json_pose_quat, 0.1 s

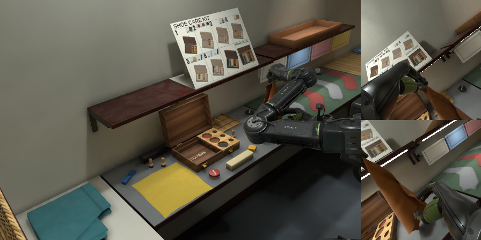R 474 -48 132, 75 60 -27, 65 -75 14, 30, tips 15 24 124, 24 69 125, 7 69 125, -10 40 66, -21 39 59. L 513 -4 328, 63 -14 -77, -75 15 -64, 0, tips 15 -44 125, 26 -47 125, 6 -49 126, -10 -43 56, -22 -42 51. Base. Camera -309 1176 913, 69 -54 -48, -64 -77 -6
{"right": {"position": [0.474, -0.048, 0.132], "rotation": [0.156, -0.732, -0.317, -0.582], "gripper": 0.030, "thumb": [0.015, 0.024, 0.124], "index": [0.024, 0.069, 0.125], "middle": [0.007, 0.069, 0.125], "ring": [-0.010, 0.040, 0.066], "little": [-0.021, 0.039, 0.059]}, "left": {"position": [0.513, -0.004, 0.328], "rotation": [0.210, -0.593, 0.729, -0.269], "gripper": 0.000, "thumb": [0.015, -0.044, 0.125], "index": [0.026, -0.047, 0.125], "middle": [0.006, -0.049, 0.126], "ring": [-0.010, -0.043, 0.056], "little": [-0.022, -0.042, 0.051]}, "base": [0.000, 0.000, 0.000]}

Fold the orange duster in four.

{"right": {"gripper": 0.022, "thumb": [0.015, 0.028, 0.124], "index": [0.024, 0.066, 0.125], "middle": [0.007, 0.066, 0.125], "ring": [-0.010, 0.041, 0.066], "little": [-0.021, 0.039, 0.058]}, "left": {"rotation": [0.210, -0.593, 0.729, -0.268], "thumb": [0.018, -0.071, 0.113], "index": [0.020, -0.037, 0.120], "middle": [0.005, -0.036, 0.119], "ring": [-0.011, -0.044, 0.055], "little": [-0.021, -0.041, 0.052]}}
